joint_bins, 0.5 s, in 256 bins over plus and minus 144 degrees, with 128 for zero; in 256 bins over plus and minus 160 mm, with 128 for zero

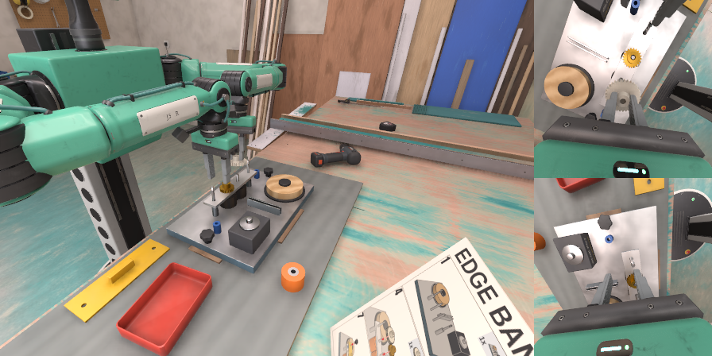R joints 93 24 -89 110 93 -91 -4, 496 -28 972, 0 0 -100, -100 1 0, 40. L joints 86 43 -82 126 -92 85 10, 458 107 965, 6 -18 -98, -96 -29 0, 22. Torso joints 592. Base. Camera 891 -487 1317, -41 75 -51, 88 48 -1

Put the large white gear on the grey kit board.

128 128 128 128 128 128 128 92 130 124 126 125 131 135 127 0 128 128 128 128
